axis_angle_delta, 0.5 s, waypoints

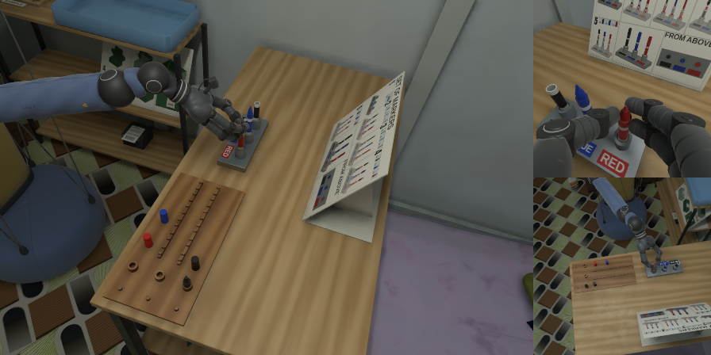R 906 68 141, 73 32 -60, 38 -93 -4, 7, tips 0 -14 176, 15 13 177, -15 19 178. Base. Camera 1149 -723 886, -12 64 -76, 96 28 8

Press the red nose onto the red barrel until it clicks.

position: 0.1 0.0 1.1; gripper: 0.0; thumb: 0.0 1.2 -0.5; index: 0.0 -0.7 -0.3; middle: 0.0 -1.1 -0.4
base: 0.0 0.0 0.0
